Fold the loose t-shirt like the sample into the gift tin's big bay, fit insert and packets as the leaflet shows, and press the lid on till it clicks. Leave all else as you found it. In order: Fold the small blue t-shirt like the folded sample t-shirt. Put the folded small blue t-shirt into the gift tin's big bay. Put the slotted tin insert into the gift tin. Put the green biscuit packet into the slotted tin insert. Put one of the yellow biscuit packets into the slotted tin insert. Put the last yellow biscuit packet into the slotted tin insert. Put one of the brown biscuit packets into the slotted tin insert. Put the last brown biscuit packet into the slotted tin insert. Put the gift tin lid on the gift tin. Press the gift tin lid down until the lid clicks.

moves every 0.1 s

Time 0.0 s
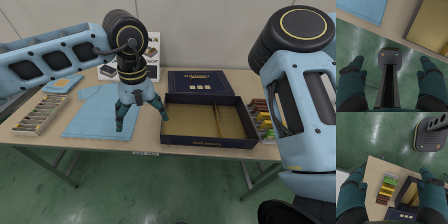C546 R628575304500600500405500470112t519434631i519566631m481566631r481434631e552524314 L482575318500600500596500530112t519566631i519434631m481434631r481566631e418531277 E483546

R499499499 L499499499
B502502499
B506507495
L499500499 B512515490
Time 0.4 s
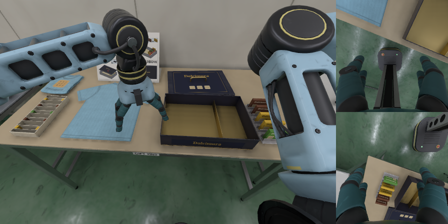C546 R627575304500600500405500470112t519434631i519566631m481566631r481434631e552524314 L482575318500600500595500530112t519566631i519434631m481434631r481566631e417531277 E483546

B519523485
B525530481
B531536477
B535541473
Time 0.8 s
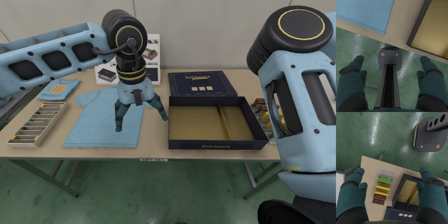C546 R627575304500600500405500470112t519434631i519566631m481566631r481434631e553524314 L482575318500600500595500530112t519566631i519434631m481434631r481566631e419531275 E483546

B540546470
B543550468
B545552466
B547554465
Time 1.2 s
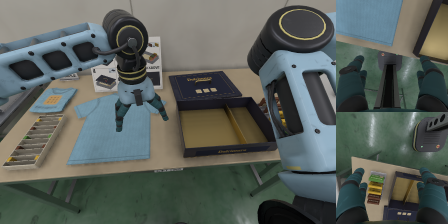C546 R628575304500600500405500470112t519434631i519566631m481566631r481434631e554524314 L482576318500600500595500530112t519566631i519434631m481434631r481566631e421531275 E483546

B548555464
B547554464
B545552466
R501500498 B543549468
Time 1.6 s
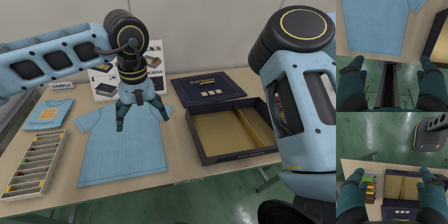C546 R628575304500600500405500470112t519434631i519566631m481566631r481434631e553524314 L482576318500600500595500530112t519566631i519434631m481434631r481566631e419531277 E483546

B540546470
B535541473
B530536476
B525530481
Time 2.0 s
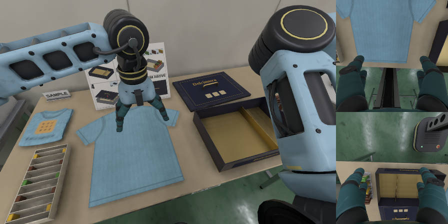C546 R628575303500600500405500470112t519434631i519566631m481566631r481434631e553524314 L482576318500600500595500530112t519566631i519434631m481434631r481566631e419531277 E483546

B519523485
B513515490
B507508495
hold
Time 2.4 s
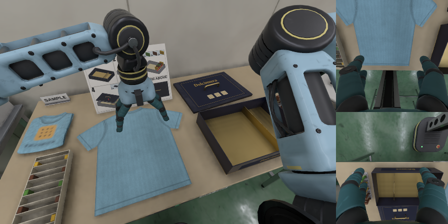C546 R628575303500600500405500470112t519434631i519566631m481566631r481434631e553524314 L482575317500600500595500530112t519566631i519434631m481434631r481566631e419531277 E483546

hold
hold
hold
hold
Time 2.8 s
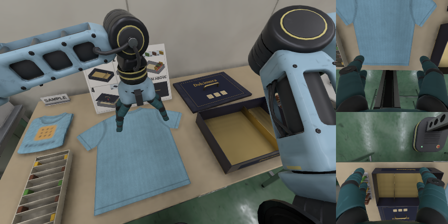C546 R628575304500600500405500470112t519434631i519566631m481566631r481434631e552524314 L482575318500600500595500530112t519566631i519434631m481434631r481566631e418531277 E483546

L495500500500497500500t500499500i500501500m500501500r500499500
L492499500500495500500
L489499500500492500500t500495502i500508503m500508503r500492503
L486500501500490500500t500498500i500502500m500502500r500498500
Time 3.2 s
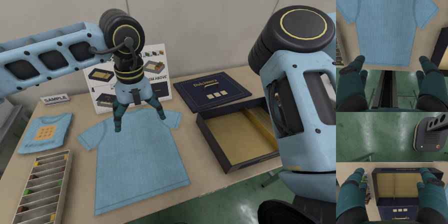C546 R628575304500600500405500470112t519434631i519566631m481566631r481434631e552524314 L480575318500600500594500535110t519563632i519437632m481437632r481563632e417531277 E483546

L483501502500488500500t500494502i500510503m500510503r500490503
L481501503500487500500t500499499i500500499m500500499r500500499
L480501503500486500500t500492502i500513503m500513503r500487503
L479502503501485500500t500500499i500499498m500499498r500501498
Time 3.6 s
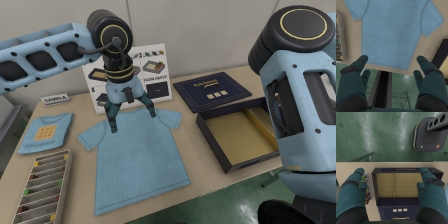C546 R628575304500600500405500470112t519434631i519566631m481566631r481434631e552524314 L475576319500600500588500547102t519560632i519442633m481442633r481558633e413532275 E483546

L477503503501484500500t500493502i500511502m500511502r500489502
L475503503500483500500t500501498i500496497m500496497r500504497
L474504504500481500500t500493501i500510501m500510501r500490501
L473505504500480500500t500501498i500496498m500496498r500504498
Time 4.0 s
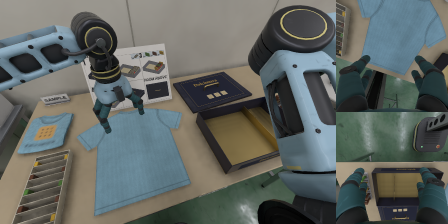C546 R628575304500600500405500470112t519434631i519566631m481566631r481434631e553524314 L466577321500600500575500566091t519555633i519448633m481448633r481552633e408532272 E483546

L472506505500480500500t500496500i500506500m500506500r500494500
L472506505500479500500t500488500i500519500m500519500r500481500
L471507505500479501500t500497500i500504500m500504500r500496500
L470508505500478501500t500488500i500517499m500517499r500483499
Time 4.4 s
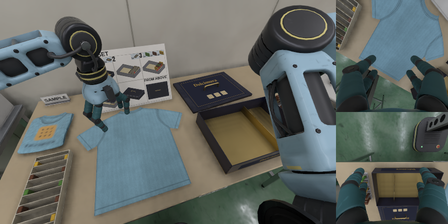C546 R628575304500600500405500470112t519434631i519566631m481566631r481434631e553524314 L457580323500600500557500582074t519548632i519458633m481458633r481542633e403533270 E483546

L469509505500478501500t500506499i500489498m500489498r500511498
L469510505500477500500t500503499i500493498m500493498r500507498
L469510505500477500500i500489498m500489498r500511498
L468511505500477500500t500500499i500497499m500497499r500503499
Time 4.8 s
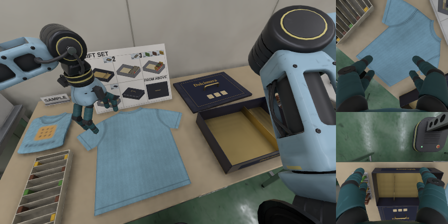C546 R628575304500600500405500470112t519434631i519566631m481566631r481434631e553524314 L448583325500600500537500593082t519550632i519452632m481452632r481548632e399535267 E483546

L469511505501477500500
L469511505501477501500t500497500i500502500m500502500r500498500
L469512505500477501500t500493500i500513500m500513500r500487500
L469512505499477502500t500496500i500504500m500504500r500496500
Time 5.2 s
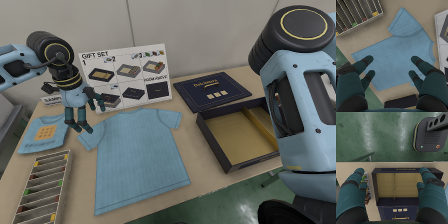C546 R628575304500600500405500470112t519434631i519566631m481566631r481434631e553524314 L438586328500600500511500599078t519547631i519453631m481453631r481547631e395537264 E483546

L470514506499477503500t500490500i500515500m500515500r500485500
L471515506499477504500t500499500i500499500m500499500r500501500
L472517505499478504500
L472517505499479504500t500501500i500496500m500496500r500503500e499502499
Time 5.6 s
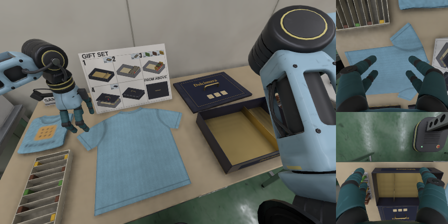C546 R628575304500600500405500470112t519434631i519566631m481566631r481434631e553524314 L427592330496600498481502598068t519543631i519459631m481459631r481541631e394539263 E483546

L473519505499480504500
L474519505500480503500t500500499
L475520505500481503500t500493499i500510499m500510499r500490499
L476520504499481503500t500497500i500503500m500503500r500497500
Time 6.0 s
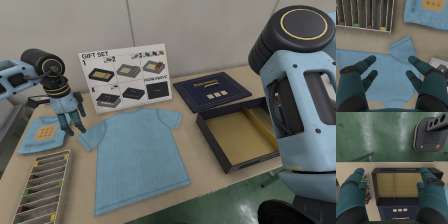C546 R628575304500600500405500470112t519434631i519566631m481566631r481434631e553524314 L418599332494600496459502591062t519539630i519462631m481462631r481538631e393540263 E483546

L477520504499482503500t500489500i500515499m500515499r500486499
L479519504499483503500t500499501i500499500m500499500r500501500
L480518503500485503500
L482517503500486503500i500496500m500496500r500504500
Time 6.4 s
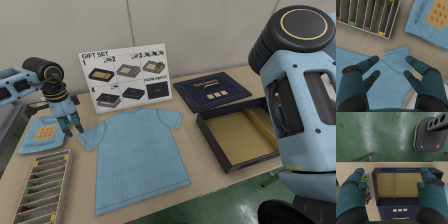C546 R628575304500600500405500470112t519434631i519566631m481566631r481434631e553524314 L412605333492599493444501583054t519536631i519465631m481465631r481534631e394543264 E483546

L484516502500487503500t500501500i500498500m500498500
L486515502499488502500t500499500
L487513502500490502500
L489510502500492502500
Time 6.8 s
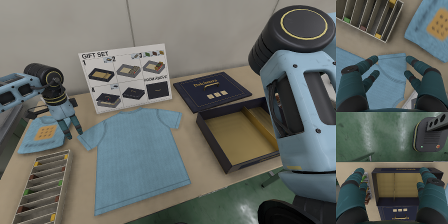C546 R628575304500600500405500470112t519434631i519566631m481566631r481434631e553524314 L406610335491599491432500573056t519536631i519464631m481464631r481536631e395546265 E483546

L493506500
L496503499
L499500499500499500500
hold
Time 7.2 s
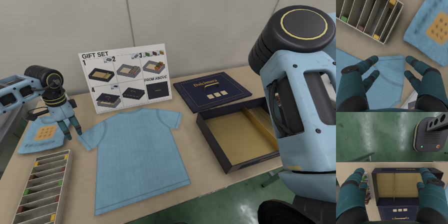C546 R628575304500600500405500470112t519434631i519566631m481566631r481434631e553524314 L405612335490599490429500571056t519536631i519464631m481464631r481536631e395547266 E483546

L500499499
hold
hold
hold
L500499498
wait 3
R500499498
R501498497499502499500
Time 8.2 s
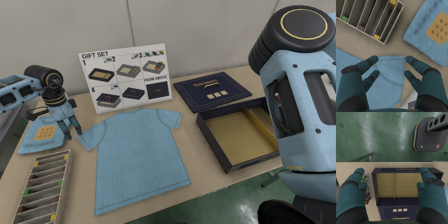C546 R628575303500600500405500470112t519434631i519566631m481566631r481434631e553524314 L405612335490599490429500571056t519536631i519464631m481464631r481536631e395546265 E483546

R502495494497506498500
R504492490495511496500
R505488486492517493500e497516506
R506483482490522490500e497522508
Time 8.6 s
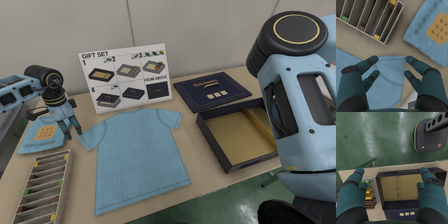C546 R630572300505600493401504483112t519434631i519566631m481566631r481434631e552526315 L405612335490599490429500571056t519536631i519464631m481464631r481536631e395546266 E483546

R506478480488527487500e496529510
R505473479487532484500e496532510
R503467478487537479500e496538510
R499461480487541474500e496543509
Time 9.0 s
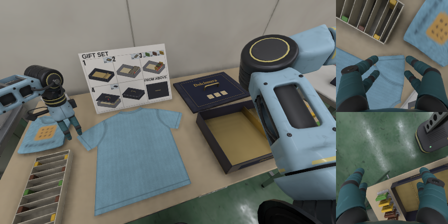C546 R631563293518595475405523519112t519434631i519566631m481566631r481434631e551536318 L405612335490599490429500571056t519536631i519464631m481464631r481536631e395547265 E483546

R494456483487544468500e496547507
R487452488488546462500e496552505
R479450495490547455500e498558501
R470450503493546448500
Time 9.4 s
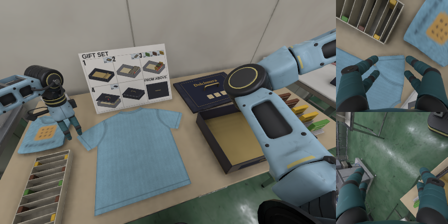C546 R627547289537577448445563555112t519434631i519566631m481566631r481434631e550552320 L405612335490599490429500571056t519536631i519464631m481464631r481536631e395547265 E483546

R460453512496544440500
R450459520499541433500
R439468528503535427500
R429480537506526421500
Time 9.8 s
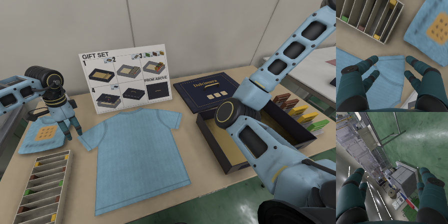C546 R611533296555540426530573562112t519434631i519566631m481566631r481434631e550574316 L405612335490599490429500571056t519536631i519464631m481464631r481536631e395547265 E483546

R421494549501513419500e513574464
R415510569481498426500e525572456
R409526586452496440500e540561455
R406527571440520450500e556539462 L500499499
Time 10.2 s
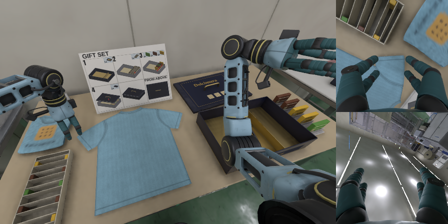C546 R583533319561469427578541547112t519434631i519566631m481566631r481434631e557597303 L405612335490599490429500571056t519536631i519464631m481464631r481536631e395546265 E483546

R411516525459547453500e567517471
R417508477490561450500e573501476
R418514452516562448500e573490478
R412531451533553444500e566480484
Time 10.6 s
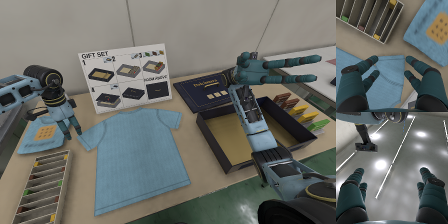C546 R552537314483444419598494483112t519434631i519566631m481566631r481434631e578601294 L404611335490599490429500571056t519536631i519464631m481464631r481536631e395546265 E483546

R401546460541536438500
R396550469538518434500
R401548473532508434500
R415547477529508437500e495452539
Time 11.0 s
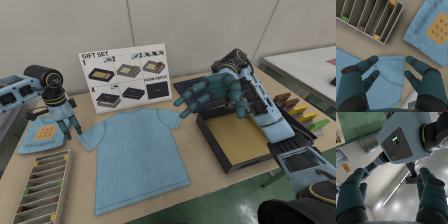C546 R521552305448500415573449455112t519434631i519566631m481566631r481434631e588591298 L404611335490599490429500571056t519536631i519464631m481464631r481536631e395546266 E483546

R432548482529511442500e494450536
R450550490530515448500e496448530
R464550499531519455500e497450524
R476548509531521461500e499452518
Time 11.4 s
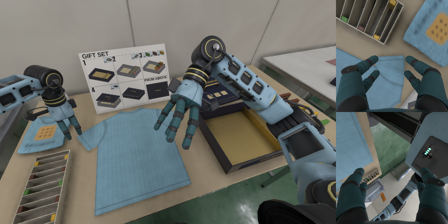C546 R501572301458562434522436426112t519434631i519566631m481566631r481434631e586575309 L405612335490599490429500571056t519536631i519464631m481464631r481536631e395546265 E483546

R486544517532522467500e499453514
R494538522531521472500e501457510
R501532526530520477500e503460506
R505525527528519482500e503464503
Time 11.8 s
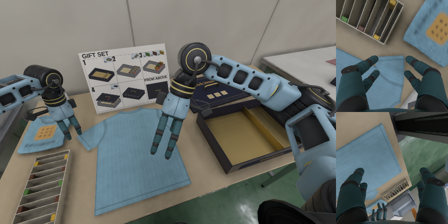C546 R499586309471590468486463408112t519434631i519566631m481566631r481434631e586561313 L405612335490599490429500571056t519536631i519464631m481464631r481536631e395546265 E483546

R507519527525517486500e504467501
R508514526522515489500e503472500 Le502499502
R509510524519512492500e502478499
R508507520516510494500e501483499
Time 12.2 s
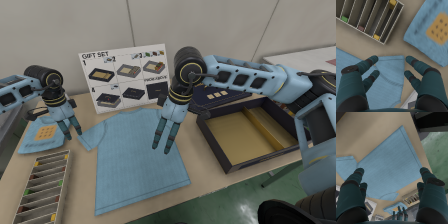C546 R502591318480598495467489406112t519434631i519566631m481566631r481434631e587551313 L405612335490599490429500571056t519536631i519464631m481464631r481536631e395546265 E483546

R507504515513507496500e500487499
R505502510509505497500e501489499
R504501506506503498500
hold
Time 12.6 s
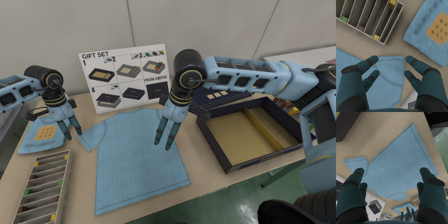C546 R503592322484598506461499408112t519434631i519566631m481566631r481434631e588547312 L405612335490599490429500571056t519536631i519464631m481464631r481536631e395546265 E483546

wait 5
R500499498
hold
hold
hold
R496501495500499500500t500501501i500498501m500498501r500502501
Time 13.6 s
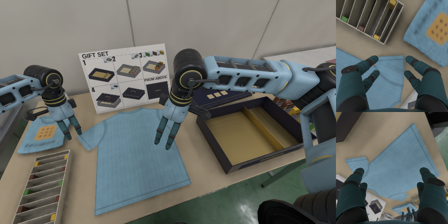C546 R503592322484598507461500408112t519434631i519566631m481566631r481434631e588547312 L405612335490599490429500571056t519536631i519464631m481464631r481536631e395546265 E483546

R490503491500497501500t500507502i500489503m500489503r500511503
R484505486500495501500t500506502i500491503m500491503r500508503
R479506483500493502500t500515504i500477505m500477505r500523505
R476507481500492502500t500501499i500501499m500501499r500499499
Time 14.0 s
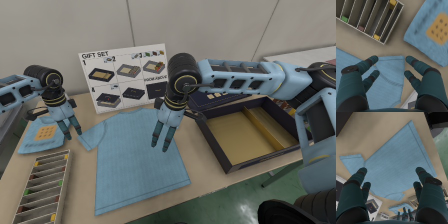C546 R499593319483598506465500406099t519441634i519556634m481556634r481444634e584548314 L405612335490599490429500571056t519536631i519464631m481464631r481536631e395546265 E483546

R473509479500491503500t500505501i500490501m500490501r500510501
R470510476500490503500t500495497i500509496m500509496r500491496
R467511474500489503500t500498498i500505497m500505497r500495497
R465511472500488503500i500506497m500506497r500494497
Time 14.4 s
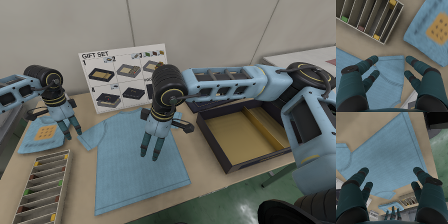C546 R489597311480598504476499403097t519442632i519555633m481555633r481445633e576549317 L405612335490599490429500571056t519536631i519464631m481464631r481536631e395546265 E483546

R463512471500487504500t500506499i500500498m500500498r500504498
R462512470500487504500t500503499r500502499e465504507
R461512470500487504500t500508499i500492499m500492499r500508499
R461512470500487504500t500507500i500488501m500488501r500511501
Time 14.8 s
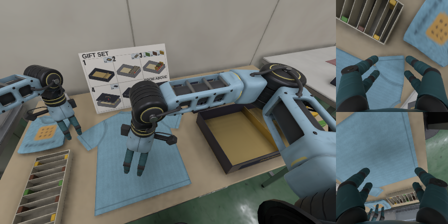C546 R476601302476597501491498400092t519446631i519554631m481554631r481447631e563551320 L405612335490599490429500571056t519536631i519464631m481464631r481536631e395546265 E483546

R461512470500487504500t500517501i500473500m500473500r500526500
R461512470500487505500t500505500i500496500m500496500r500504500
R462512471500487505500t500504500i500498499m500498499r500502499
R463512472500488504500t500500499i500504499m500504499r500496499
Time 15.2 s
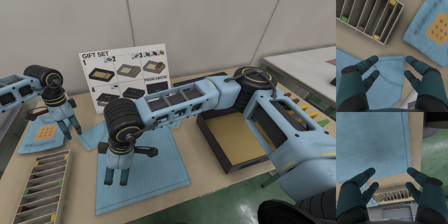C546 R463605292472596497506498400068t519457631i519541632m481541632r481459632e550553320 L405612335490599490429500571056t519536631i519464631m481464631r481536631e396546265 E483546

R465511473500488504500t500504499i500498499m500498499r500501499
R467511474500489504500t500507500i500487499m500487499r500512499
R469510476500490504500t500504500i500496500m500496500r500504500
R472509479501491504500t500508499i500490499m500490499r500510499
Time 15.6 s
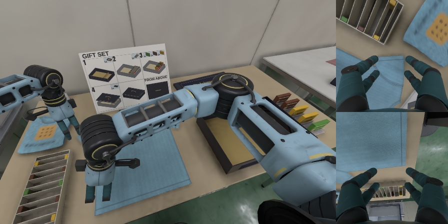C546 R451609284470595493519499402057t519462631i519535631m481535631r481465631e538556318 L405612335490599490429500571056t519536631i519464631m481464631r481536631e396546265 E483546

R476508481500492503500t500502500i500501500m500501500r500499500
R480506484500493503500
R484505487500494502500
R490503492
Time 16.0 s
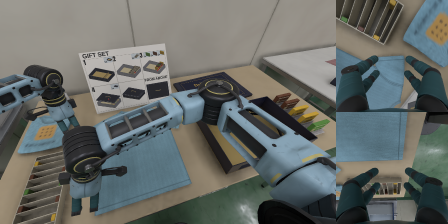C546 R444611279468594490527499404054t519465631i519535631m481535631r481465631e531558315 L405612335490599490429500571056t519536631i519464631m481464631r481536631e396546266 E483546

R495501495
hold
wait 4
R502500500
hold
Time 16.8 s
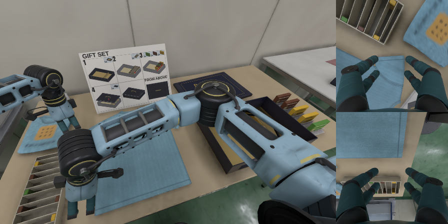C546 R442612277468594490529500404055t519464631i519536631m481536631r481464631e529559314 L405612335490599490429500571056t519536631i519464631m481464631r481536631e396546266 E483546

hold
hold
R502503500 L501503499
R501507500 L501507499
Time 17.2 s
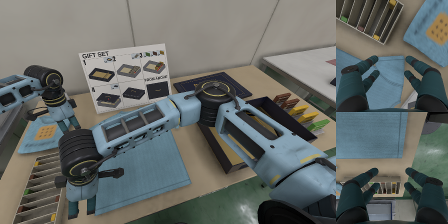C546 R442613277468594490529500404055t519464631i519536631m481536631r481464631e529559314 L405612335490599490429500571056t519536631i519464631m481464631r481536631e396546266 E483546

R501512500 L501513499500500501500
R500515500 L500516499
R500518501 L500519500499499501500
R500520501 L500521500499499501500
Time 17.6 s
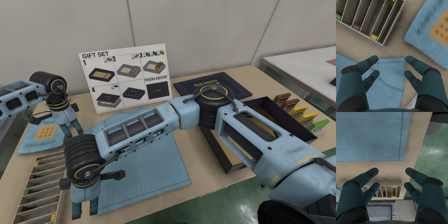C546 R442618278468594490529500404056t519464631i519536631m481536631r481464631e529561314 L404618335489599489429500570056t519536631i519464631m481464631r481536631e396548266 E483546

R500522501 L500523500499499501500
R500521501501500501500 L500523499
R500520501 L500522499499500501500
R500519500 L500520499
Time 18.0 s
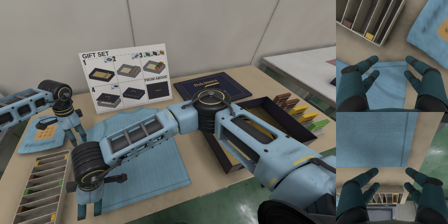C546 R441624278467594490529500404056t519464631i519536631m481536631r481464631e529564313 L404625335489599488429500570056t519536631i519464631m481464631r481536631e398552268 E483546

R500516501 L501517499
R500513500 L501513499500499501500
L501507499
R501503500 L501503499
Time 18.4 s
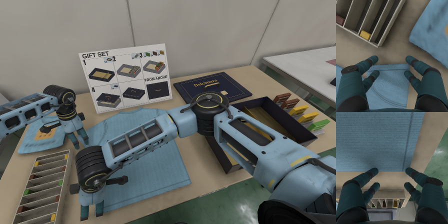C546 R441629278467594490529500404056t519464631i519536631m481536631r481464631e529567313 L404630335488598487428500569056t519536631i519464631m481464631r481536631e399554269 E483546

hold
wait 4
L502499500
hold
hold
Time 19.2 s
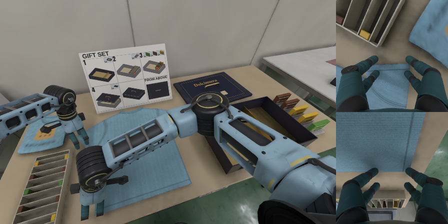C546 R441629279467594490529500404056t519464631i519536631m481536631r481464631e529567313 L404630335488598487428500569056t519536631i519464631m481464631r481536631e399555269 E483546

L502498499
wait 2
L501499499
R501500499
L501501499
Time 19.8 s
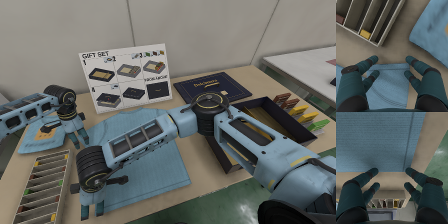C546 R441629279467594490529500404056t519464631i519536631m481536631r481464631e529567313 L404630335488598487428500569056t519536631i519464631m481464631r481536631e399555269 E483546

R501502499 L501502499
R501502499 L501502499
R501503499 L501502499
L501503499
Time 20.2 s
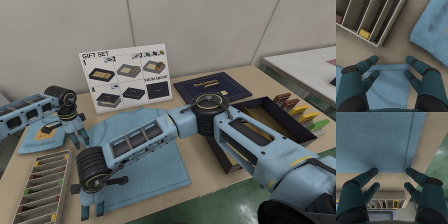C546 R441630278467594490529500404056t519464631i519536631m481536631r481464631e529567313 L404631335488598487428500569056t519536631i519464631m481464631r481536631e399555269 E483546

R501503499 L501503499
R501503500 L501503499
R501503500 L502503499
R502502500 L502503499
